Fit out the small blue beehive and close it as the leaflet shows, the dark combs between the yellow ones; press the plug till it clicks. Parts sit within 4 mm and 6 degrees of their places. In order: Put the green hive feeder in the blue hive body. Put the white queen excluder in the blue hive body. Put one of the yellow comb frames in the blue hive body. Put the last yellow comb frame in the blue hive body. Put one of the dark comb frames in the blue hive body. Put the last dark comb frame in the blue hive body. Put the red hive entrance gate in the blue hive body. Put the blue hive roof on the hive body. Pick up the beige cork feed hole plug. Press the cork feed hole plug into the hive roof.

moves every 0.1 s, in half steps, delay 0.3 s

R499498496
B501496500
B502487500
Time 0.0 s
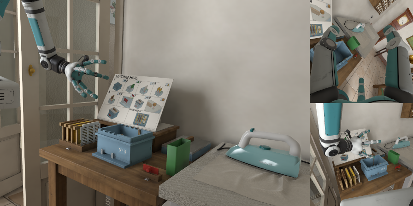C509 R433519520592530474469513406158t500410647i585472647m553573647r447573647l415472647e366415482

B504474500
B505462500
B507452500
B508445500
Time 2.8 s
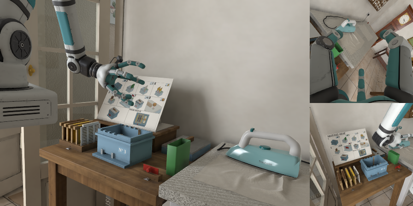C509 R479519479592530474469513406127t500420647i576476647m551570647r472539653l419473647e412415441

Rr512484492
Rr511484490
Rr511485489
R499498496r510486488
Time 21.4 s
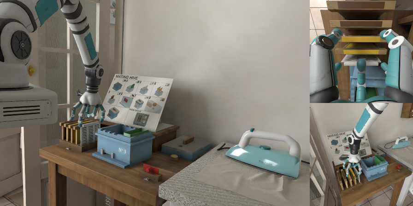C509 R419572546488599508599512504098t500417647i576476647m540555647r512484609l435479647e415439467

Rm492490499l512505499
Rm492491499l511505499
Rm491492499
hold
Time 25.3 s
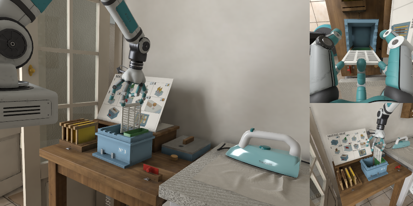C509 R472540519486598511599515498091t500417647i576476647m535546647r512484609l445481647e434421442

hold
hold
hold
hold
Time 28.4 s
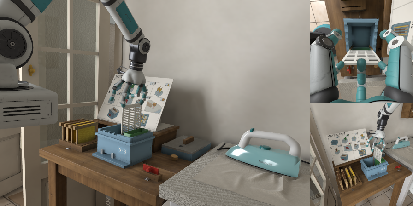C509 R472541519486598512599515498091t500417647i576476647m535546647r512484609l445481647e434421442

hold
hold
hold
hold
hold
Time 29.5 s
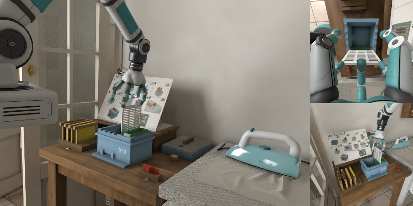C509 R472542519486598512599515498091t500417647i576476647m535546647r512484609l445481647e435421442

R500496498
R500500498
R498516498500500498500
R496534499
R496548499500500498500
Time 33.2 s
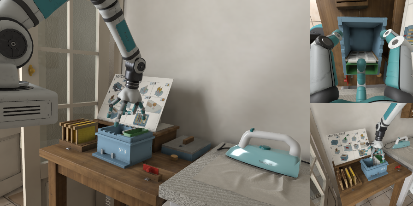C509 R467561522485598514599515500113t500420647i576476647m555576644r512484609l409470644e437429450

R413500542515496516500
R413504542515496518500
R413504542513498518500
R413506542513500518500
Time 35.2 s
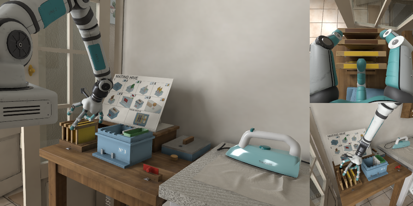C509 R412573550453582532588546512114t500420647i576476647m555576644r512484609l409470644e424442468

Rm492490504l510503503
Rm493491502l510503503
Rm495492501l509503502
Rm494492501l511504502
Rm491489502l511505502
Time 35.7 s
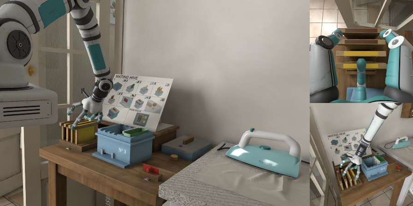C509 R412573550453582532588546512106t500420647i576476647m549567648r512484609l417473647e424442468

Rm489488502
hold
Rm489490502l511506503
Rm490492502
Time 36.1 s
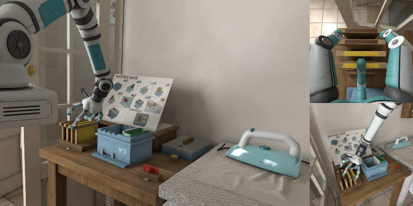C509 R412573550453582532588546512105t500420647i576476647m549565647r512484609l420472646e424442468

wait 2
R500490498
R500482498
R499472496
R499464496
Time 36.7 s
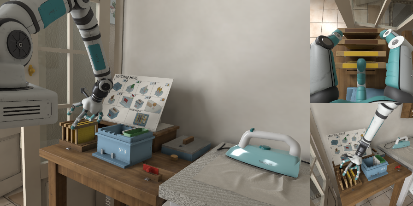C509 R412573550453582532588546512104t500420647i576476647m549564647r512484609l418472646e424442468

R499462496
R499468496
R500480498
R500492498
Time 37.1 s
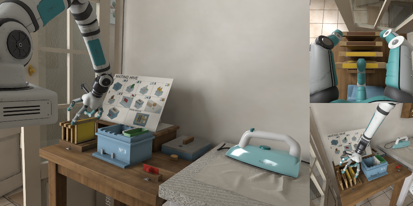C509 R412567550453582533588546512104t500420647i576476647m549564647r512484609l418472646e424439465

R500496498500500502500
hold
hold
R503476495
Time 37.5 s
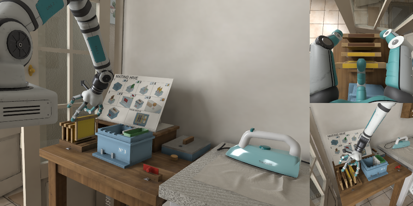C509 R412563550453582532588546512104t500420647i576476647m549564647r512484609l418472646e423436464

R507452493502500500500
R516428487
R529414481500498500500
R547414475
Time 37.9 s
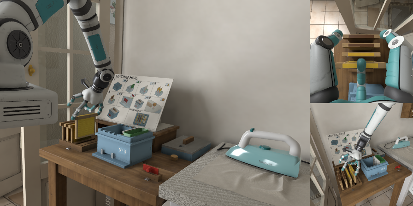C509 R413560550453582533588546512104t500420647i576476647m549564647r512484609l418472646e423435463

R562424468498498500500
R575442462
R586458456
R598472451
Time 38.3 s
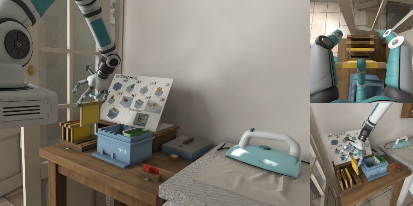C509 R421542546452582533588546513104t500420647i576476647m549564647r512484609l418472646e424426453

R603484448500502502500
R603490446500506500500
R597494449500506500500
R582500455500506500500
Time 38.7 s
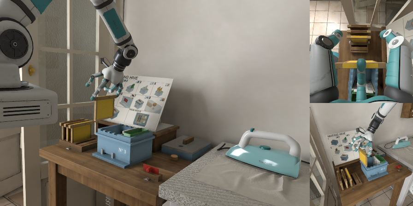C509 R441534536452582532588547513104t500420647i576476647m549564647r512484609l418472646e430422445

R569508463500508500500
R549518474
R531524481500504500500
R517516489
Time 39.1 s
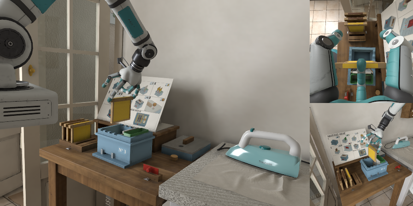C509 R462534526453581535588547508104t500420647i576476647m549564647r512484609l418472646e439422441

R507502495
R501498496500500498500
hold
hold
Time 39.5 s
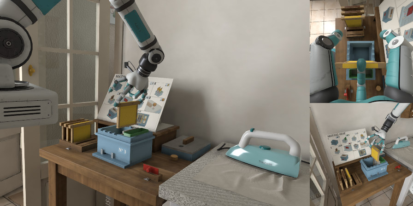C509 R468538523454581536588548506104t500420647i576476647m549564647r512484609l418472646e443425440

hold
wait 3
R501516496
R501538494
R499560496
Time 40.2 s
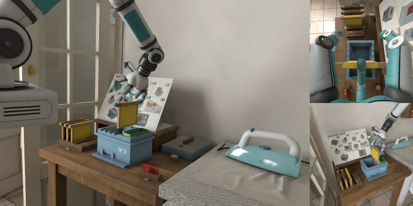C509 R468538523454581536588547506104t500420647i576476647m549564647r512484609l418472646e443425440

R498572498500500498500
R498578498497500496500
R500576498
R499564496
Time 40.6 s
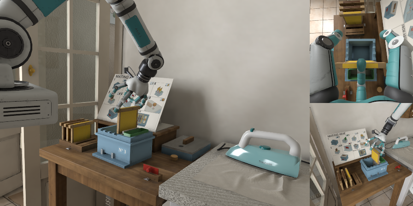C509 R468546523454581536588547506104t500420647i576476647m549564647r512484609l418472646e446428443

R499548496
R501528496
R499516496
R500512498
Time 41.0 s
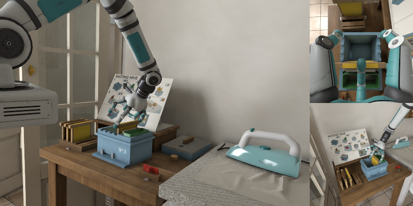C509 R468563523455582535589546506104t500420647i576476647m549564647r512484609l418472646e450437449

R500510498
R500504498
hold
hold
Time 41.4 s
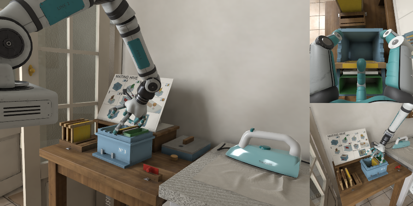C509 R468569523455582535589546505104t500420647i576476647m549564647r512484609l418472646e452440451

Rm504506499l490497496
Rl487496495
Rm504506499l485495493
Rm504506499l493498498
Rm503506499l501501502
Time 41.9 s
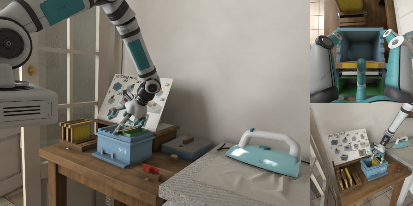C509 R468570523456583535589546505105t500420647i576476647m549564647r512484609l417471646e452440451

Rm503506498l505503503
Rl505503503
hold
hold
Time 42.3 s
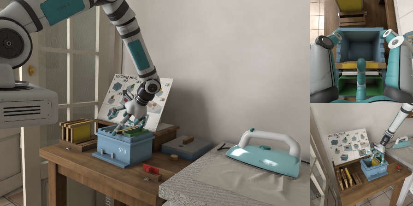C509 R468570523455582535589546505111t500420647i576476647m555573646r512484609l405467641e452440451

R505478493m500501500
R507460491
R497458494502498500500
R481466505
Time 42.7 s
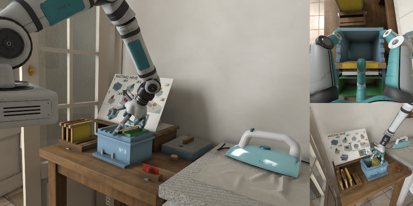C509 R468570523455582535589546505114t500420647i576476647m556576644r512484609l409470644e452440451

R452474519500496500500
R430482533500492500500
R415490541
R408494545500496502500
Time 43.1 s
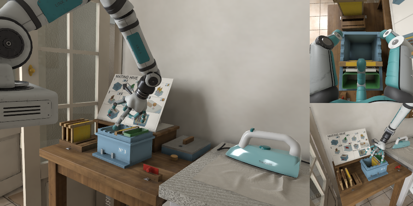C509 R467562523455582535589546506114t500420647i576476647m556577644r512484609l410470644e450435449

R406496545
R408500545498498502500
R408502545
R408504545
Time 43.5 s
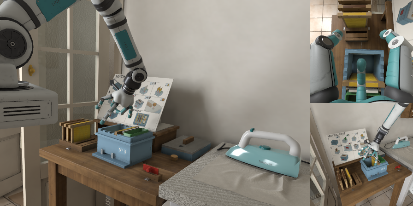C509 R449559532454582533588546510114t500420647i576476647m556577644r512484609l410470644e441433453

R408504545502502500500
R407508543
R415512539504500501500
R429520535
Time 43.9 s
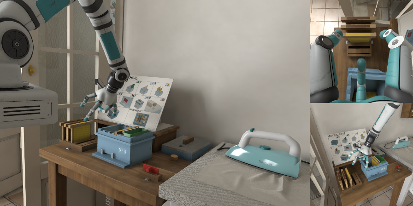C509 R428560543453582531588547510114t500420647i576476647m556577644r512484609l410470644e431434459

R451528526502498500500
R472534514500498500500
R485536506
R490534503
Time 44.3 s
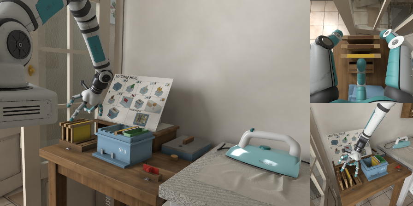C509 R410564553453582533588546511114t500420647i576476647m556577644r512484609l410470644e422437465

R494520501
hold
hold
hold
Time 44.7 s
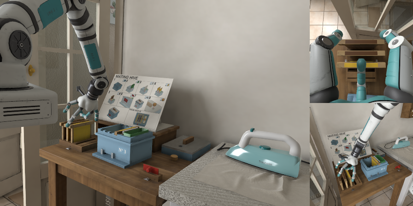C509 R405572555453582532588546511114t500420647i576476647m556577644r512484609l410470644e420443470

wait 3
Rm496495502l507503502
Rm493491504l511504504
Rm493491504l511504504
Rm494492502l511503502
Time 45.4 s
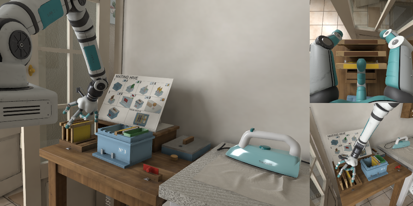C509 R405573556453582532588546511114t500420647i576476647m556577644r512484609l410470644e420444470

Rm495494501l508503501
Rm495493501l509503501
Rm491491502l512506502
Rm488488503l515508503
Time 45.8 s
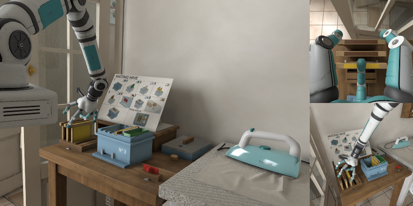C509 R405573556453582532588546511107t500420647i576476647m550568647r512484609l421473647e420444470

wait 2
R499490496
R500482498
R500472498
R499464496
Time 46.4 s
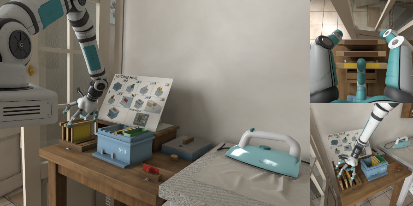C509 R405573556453582532588546511107t500420647i576476647m550567647r512484609l422473647e420444470

R499462496
R500466498
R500478498
hold
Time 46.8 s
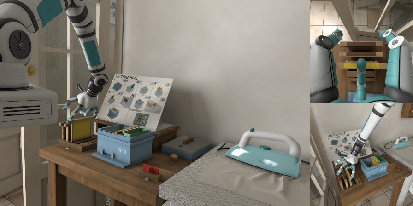C509 R405567555453582532588546511107t500420647i576476647m550567647r512484609l422473647e420441468

hold
hold
R503476495
R507450495
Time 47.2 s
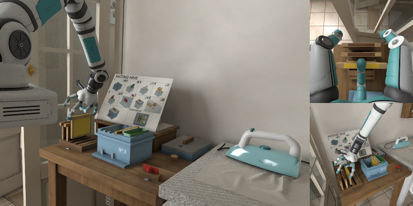C509 R405563555453582532588546511107t500420647i576476647m550567647r512484609l422473647e419438466

R513426492
R522412486500498500500
R541410479
R559420473
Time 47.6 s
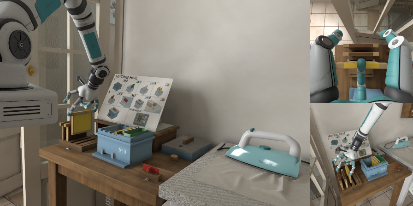C509 R406556555453582532588546511107t500420647i576476647m550567647r512484609l422473647e419435464

R579438464
R595458457498500502500
R602476454498502502500
R602486454500504500500
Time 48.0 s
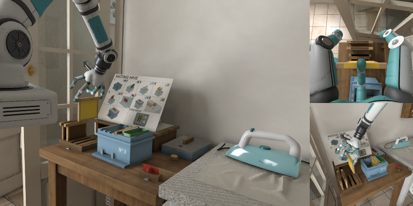C509 R417538551452582532588546512107t500420647i576476647m550567647r512484609l422473647e421426454

R589496458500506500500
R572506467500508500500
R551518476
R532526483
